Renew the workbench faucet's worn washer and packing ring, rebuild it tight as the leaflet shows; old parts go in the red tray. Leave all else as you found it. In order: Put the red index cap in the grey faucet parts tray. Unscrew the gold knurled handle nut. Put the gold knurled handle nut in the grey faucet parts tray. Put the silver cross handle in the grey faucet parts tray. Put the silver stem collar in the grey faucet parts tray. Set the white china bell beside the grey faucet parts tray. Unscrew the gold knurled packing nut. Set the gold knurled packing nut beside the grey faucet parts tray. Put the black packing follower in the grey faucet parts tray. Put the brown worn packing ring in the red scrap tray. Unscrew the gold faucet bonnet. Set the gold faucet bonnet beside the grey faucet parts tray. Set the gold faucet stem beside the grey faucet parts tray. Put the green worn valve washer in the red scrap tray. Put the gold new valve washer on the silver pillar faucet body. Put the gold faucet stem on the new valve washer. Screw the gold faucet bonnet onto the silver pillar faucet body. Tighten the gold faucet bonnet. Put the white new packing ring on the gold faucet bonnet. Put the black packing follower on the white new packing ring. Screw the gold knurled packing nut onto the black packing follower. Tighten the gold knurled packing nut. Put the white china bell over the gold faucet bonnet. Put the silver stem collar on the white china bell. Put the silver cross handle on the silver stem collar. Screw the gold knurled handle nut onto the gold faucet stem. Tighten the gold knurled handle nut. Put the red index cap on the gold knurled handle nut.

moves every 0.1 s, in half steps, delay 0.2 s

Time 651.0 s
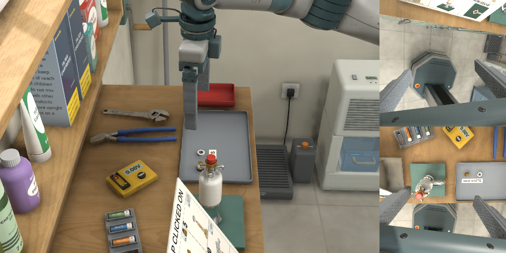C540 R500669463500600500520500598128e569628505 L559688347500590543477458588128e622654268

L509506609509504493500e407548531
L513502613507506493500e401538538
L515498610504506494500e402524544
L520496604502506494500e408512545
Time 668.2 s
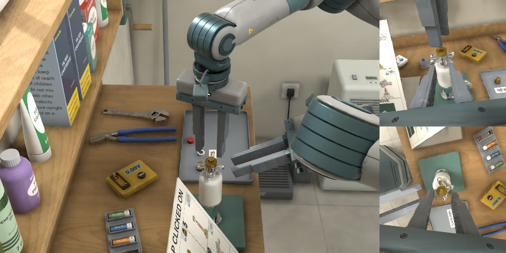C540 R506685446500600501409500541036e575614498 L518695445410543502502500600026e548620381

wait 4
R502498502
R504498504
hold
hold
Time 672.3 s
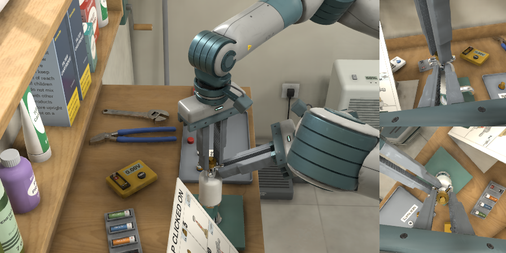C540 R507693446500600500420500440025e571623502 L512698446409542502502500600010e546623379

R500498500498352502500
R500498500498352502500
R500498500498352500500e494522504
R500498498498352500500
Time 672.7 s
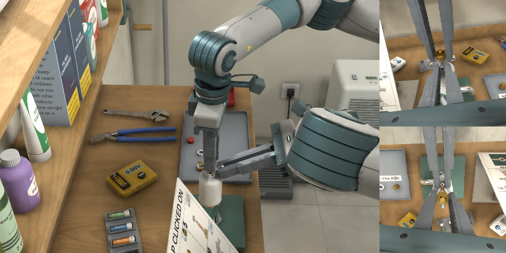C540 R507693446500600501488501401025e570627503 L511698445409542502502500600010e546624379

R500498498498352502500
R500498498498352502500
R500498498498352502500
R500498498498352500500
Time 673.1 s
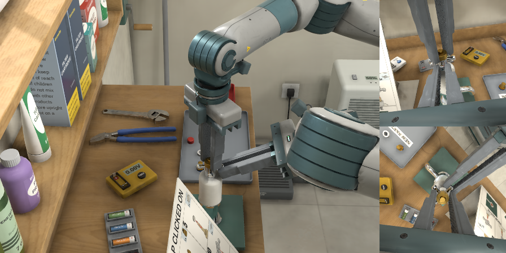C540 R507693446500600500564500423025e569629504 L511698445409542502502500600010e546623379

R500498496500352500500
R502498496500352500500
R502498496500352502500
R502498498498352500500
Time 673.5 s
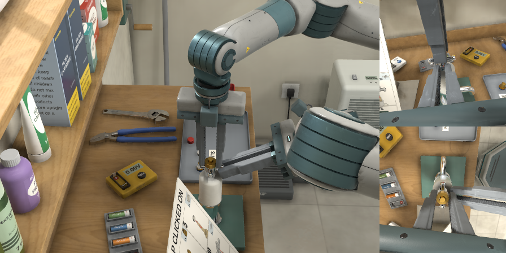C540 R506693446500600500600500494025e568633505 L512698445409542501501500600010e546623379

R502498498498352500500
R502498498498352500500
R502498496500352500500
R504498496500350500500
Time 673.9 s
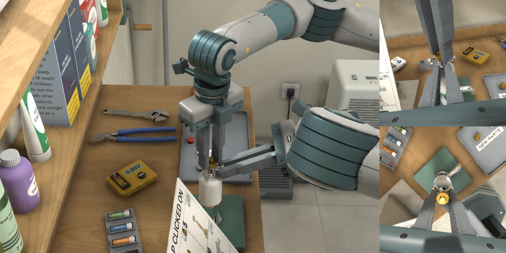C540 R506693446500600500573500568025e567635505 L512698445409542502502500600010e546623379

R504498496500350500500
R504498498500352500500
R504498498500360500500e498508496
R504498498500398500500
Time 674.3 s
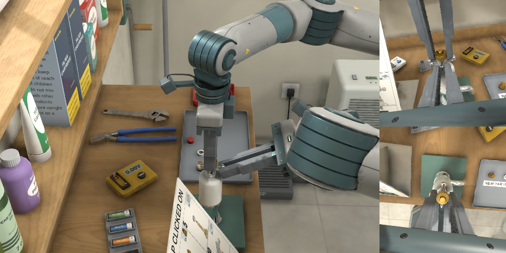C540 R506693446500600500501500600025e567638505 L512698446409542502502500600010e546623379

R502498500498440500500
hold
R502498500
hold
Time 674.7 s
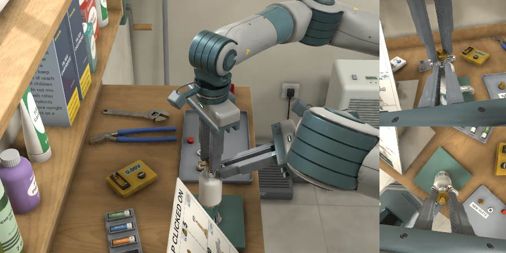C540 R506693446500600500450500586025e567638505 L512698446409542502502500600010e546623379

hold
R504498498500500500510
R502498500500500500509
R502498500
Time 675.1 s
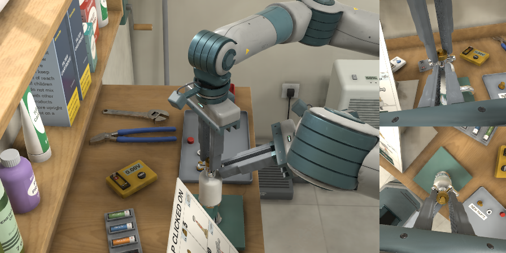C540 R506693446500600500448500585025e567638505 L512698446409542502502500600010e546623379

hold
R504498500500508502500
R504498500500546502500
R504498500500590500500
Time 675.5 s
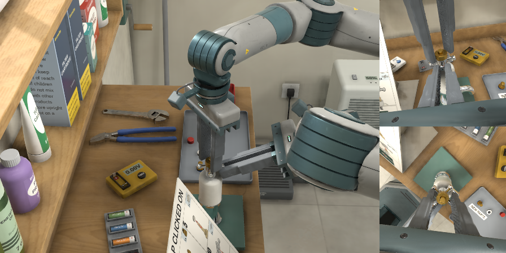C540 R506693446500600500448500585034e567638504 L512698446409542502502500600010e546623379

R502498500500622500500
R502498500500640500500
R502498500500646500500
R504498500500648500500
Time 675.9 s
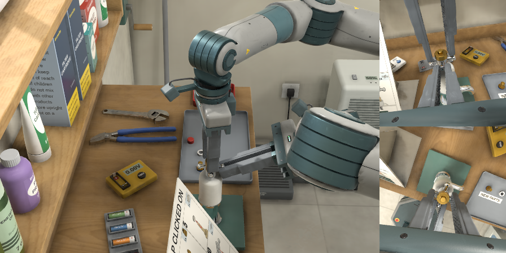C540 R506693446500600500492500600034e567638505 L512698446409542502502500600010e546623379

R504498500500648502500
R502496500500648502500e504484496
R502496500500648502500
R504498500498650500500
